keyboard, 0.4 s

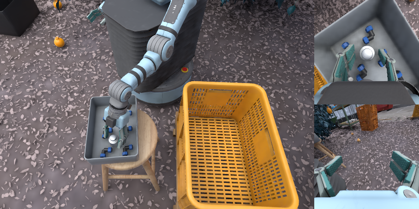R -372 761 1063, -58 29 -76, -73 23 64, 120. L -165 748 299, -21 90 -37, -88 0 48, 65. Camera 1247, 1 85 53, 100 -1 0

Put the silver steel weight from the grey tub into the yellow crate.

L> f1 x40
